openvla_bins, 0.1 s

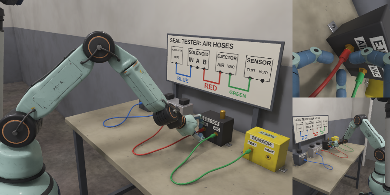R 239 153 1075, 66 35 66, 75 -24 -62, 28, tips 0 -22 133, 19 11 133, -19 11 133. Base. Camera 1388, 0 -95 -32

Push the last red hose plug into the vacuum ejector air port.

125 126 125 128 128 128 52 128 128 128 128 128 128 128 128 128 128 128 128
